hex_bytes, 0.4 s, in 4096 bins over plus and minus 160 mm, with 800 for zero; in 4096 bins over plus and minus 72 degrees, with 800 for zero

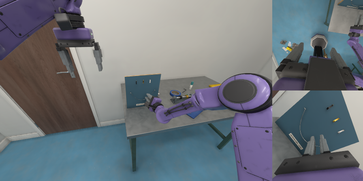R 89 404 552, -34 6 94, 31 -93 17, 18. L -189 110 333, 0 100 0, 99 0 15, 94. Camera 1375, 0 54 84, 100 0 0

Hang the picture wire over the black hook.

84F6188938578DE635CEA800800800800800800000
